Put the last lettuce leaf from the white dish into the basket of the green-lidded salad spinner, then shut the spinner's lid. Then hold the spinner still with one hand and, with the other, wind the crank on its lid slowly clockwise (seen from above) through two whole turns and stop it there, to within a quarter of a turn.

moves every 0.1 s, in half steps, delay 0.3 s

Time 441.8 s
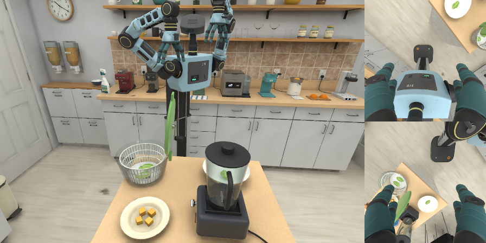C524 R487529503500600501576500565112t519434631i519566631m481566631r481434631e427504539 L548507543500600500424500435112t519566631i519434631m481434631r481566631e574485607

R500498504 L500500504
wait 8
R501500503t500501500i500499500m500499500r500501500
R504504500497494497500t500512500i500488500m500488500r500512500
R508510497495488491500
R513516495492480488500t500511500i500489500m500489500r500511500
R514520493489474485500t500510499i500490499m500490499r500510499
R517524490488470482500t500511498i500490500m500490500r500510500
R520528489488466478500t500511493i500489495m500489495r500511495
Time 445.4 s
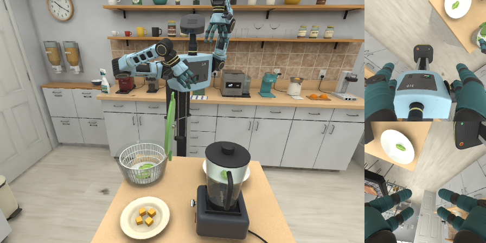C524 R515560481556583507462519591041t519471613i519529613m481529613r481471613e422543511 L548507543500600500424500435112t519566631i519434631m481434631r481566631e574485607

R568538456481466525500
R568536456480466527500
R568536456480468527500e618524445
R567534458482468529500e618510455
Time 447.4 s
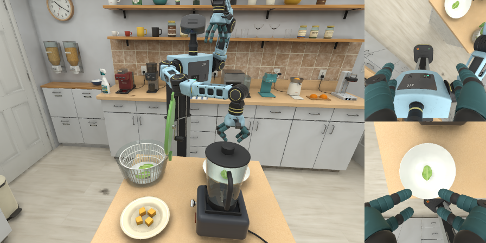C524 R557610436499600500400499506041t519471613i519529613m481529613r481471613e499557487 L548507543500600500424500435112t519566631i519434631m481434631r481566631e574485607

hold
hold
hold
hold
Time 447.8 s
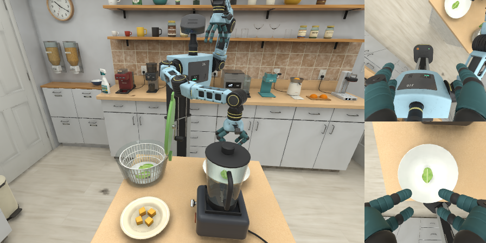C524 R557613435500600500400500504041t519471613i519529613m481529613r481471613e500558487 L549507543500600500424500435112t519566631i519434631m481434631r481566631e574485607

hold
R500496506
R499496508
hold
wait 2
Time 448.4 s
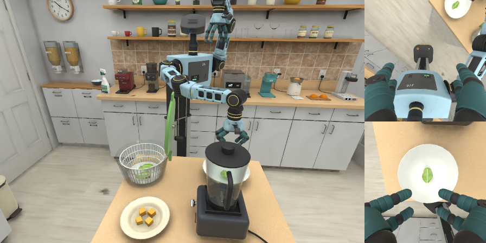C524 R557613436500600500400500504041t519471613i519529613m481529613r481471613e499558487 L549507543500600500424500435112t519566631i519434631m481434631r481566631e574485607

hold
R500502504e506506502 L500504504e502508496
R500514504e506516502 L500516504e502518496
R500530504e506532502 L500530504e500534496
R498546504e506544502 L500546504e501546498
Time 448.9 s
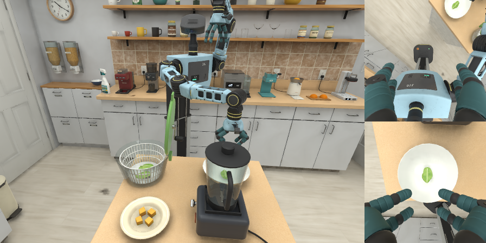C524 R557613436500600500400500504041t519471613i519529613m481529613r481471613e499558487 L548507543500600500424500435112t519566631i519434631m481434631r481566631e574485607

R498558504e506554502 L500560504e504552502
R498558504e506556502 L500562504e506552500
R500554504e506554502 L500556504e504552500
R500548504e506550502 L500550504e502552496
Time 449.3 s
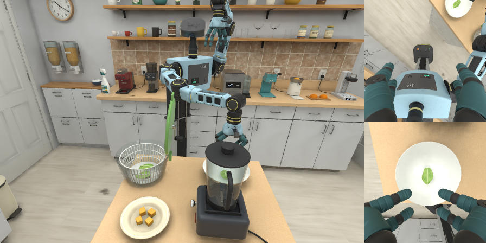C524 R556622436500600500400500504041t519471613i519529613m481529613r481471613e499565487 L548516543500600500424500435112t519566631i519434631m481434631r481566631e574492608

R498548504e506550502 L500548504e500552496
R498548504e506550502 L500550504e501552498
R498548504e506550502 L500550504e501552498
R500550504e506550502 L500550504e501552498
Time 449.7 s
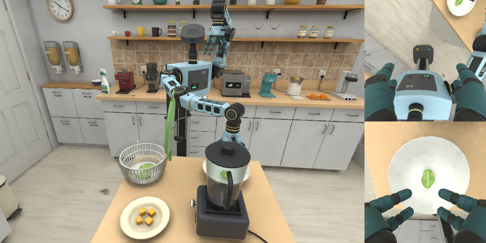C524 R557630436500600500400500504041t519471613i519529613m481529613r481471613e499575487 L548525543500600500424500435112t519566631i519434631m481434631r481566631e575501608

R500548504e504550502 L500550504e502552496
R498548504e504550502 L500550504e502552496
R498546504e504550502 L500548504e502552496
R498542504e504548502 L500544504e498552495
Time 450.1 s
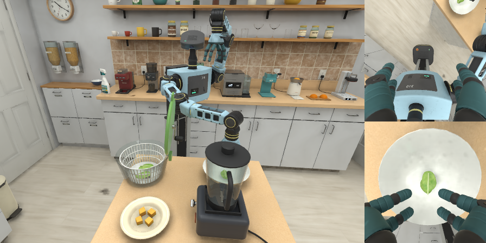C524 R557639436500600500400500504041t519471613i519529613m481529613r481471613e499584487 L548534543500600500424500435112t519566631i519434631m481434631r481566631e575510608

R500532504e504542502 L501534503e495550491
R500518504e504526502 L501520503e494534493
L500508504e498516495
hold
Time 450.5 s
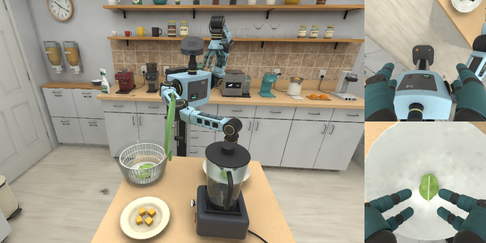C524 R557647436500600500400500504041t519471613i519529613m481529613r481471613e499592487 L549542543500600500424500435112t519566631i519434631m481434631r481566631e574519608

hold
hold
R498500504
hold
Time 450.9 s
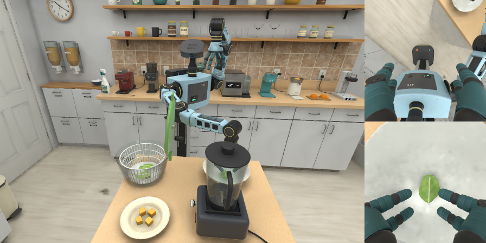C524 R557648436500600500400500504041t519471613i519529613m481529613r481471613e499594487 L548543543500600500424500435112t519566631i519434631m481434631r481566631e574521607

R497502503
R496506505499500502500
R493508506
R493510506
R492510503501502503500
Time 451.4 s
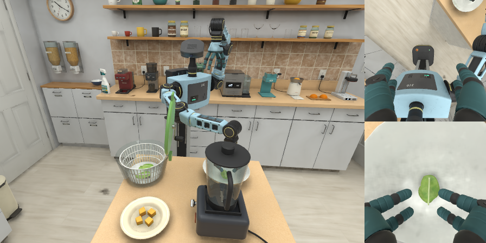C524 R556649436500600500400500504041t519471613i519529613m481529613r481471613e499594487 L548543543500600500424500435112t519566631i519434631m481434631r481566631e574521607

R492512503
R492512503
R496512505499500502500
R496512505
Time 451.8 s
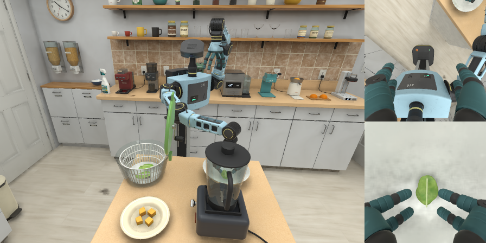C524 R555651436499600501400499505041t519471613i519529613m481529613r481471613e498595487 L548543543500600500424500435112t519566631i519434631m481434631r481566631e574521607

R498512504
R498512504
R500512504
R500512504
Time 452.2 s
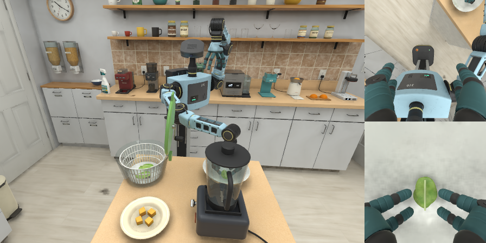C524 R554653436498600500400498505041t519471613i519529613m481529613r481471613e498596487 L549543543500600500424500435112t519566631i519434631m481434631r481566631e574521607

R500512504
R500512504
R498498504
R498496504r500499501
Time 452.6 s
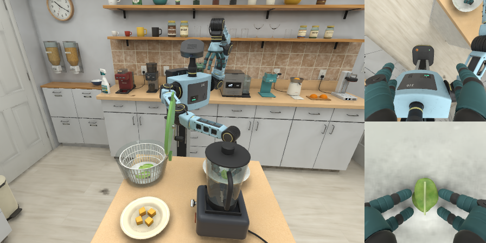C524 R554655436498600500400498505041t519472612i519529613m481529613r481472612e498597487 L548543543500600500424500435112t519566631i519434631m481434631r481566631e574521607

hold
hold
hold
hold
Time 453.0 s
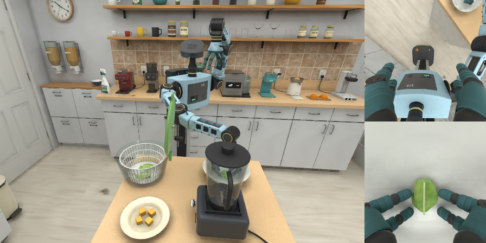C524 R554655436498600500400498505041t519471613i519529613m481529613r481471613e498597487 L549543543500600500424500435112t519566631i519434631m481434631r481566631e574521607

R498504504t500506496i500494496m500494496r500506496
R498508504t500509496i500491496m500491496r500509496
Rt500509497i500491497m500491497
Rt500499500i500499500m500499500r500501500
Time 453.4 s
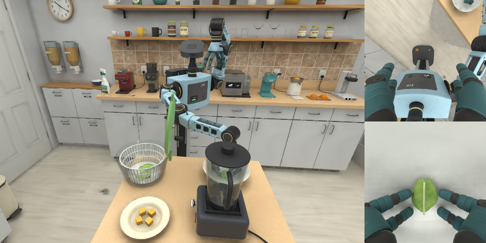C524 R554655436498600500400498505040t519472612i519528612m481528612r481472613e498597487 L549543543500600500424500435112t519566631i519434631m481434631r481566631e574521607

R498504504t500499500i500499500m500500499r500501500
Rm500501500
Rt500505498i500494498m500495497r500505497
hold
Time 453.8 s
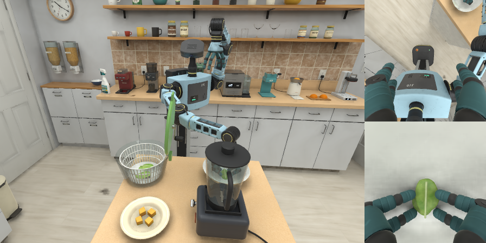C524 R554656436498600500400498505030t519476610i519522609m481522609r481478610e498597487 L548543543500600500424500435112t519566631i519434631m481434631r481566631e574521607

hold
Ri500494498
R498500504t500504498
R498496504r500501500
R499490502
